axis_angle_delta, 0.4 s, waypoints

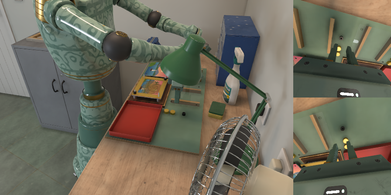R 498 -133 975, -1 1 -100, 0 -100 -1, 28. L 523 149 972, 1 -1 -100, 0 -100 1, 28. Base. Camera 584 -968 1534, -22 80 -56, 97 26 -1

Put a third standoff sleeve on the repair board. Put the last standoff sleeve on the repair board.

right position: -14.6 3.5 0.3; rotation: -0.65 0.76 0.05 0.6
left position: -8.6 -4.1 0.7; rotation: 0.29 0.94 -0.15 0.3
base: 0.0 0.0 0.0
